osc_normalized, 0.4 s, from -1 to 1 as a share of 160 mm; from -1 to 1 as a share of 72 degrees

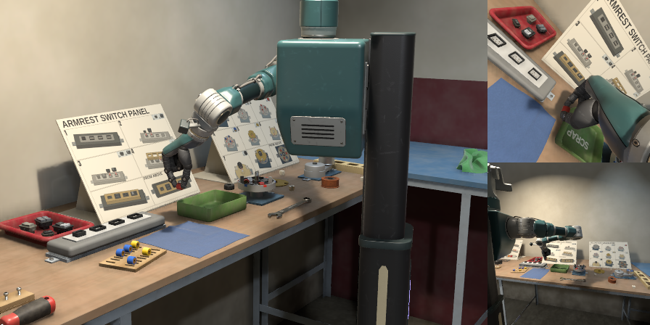R 430 -217 116, -3 -7 -100, 97 -24 -1, 3, tips 15 34 125, 16 58 126, 7 45 64, -10 42 57, -22 41 52. Base. Camera -148 1330 515, 25 -95 -21, -97 -26 0

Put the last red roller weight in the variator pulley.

[-0.213, -0.656, 0.007, -0.017, 0.009, -0.033, 0.99, 0.000, 0.000, 0.000, 0.000, 0.000, 0.000, 0.000, 0.000, 0.000, 0.000, 0.000, 0.000, 0.000, 0.000, 0.000, 0.000, 0.000, 0.000]
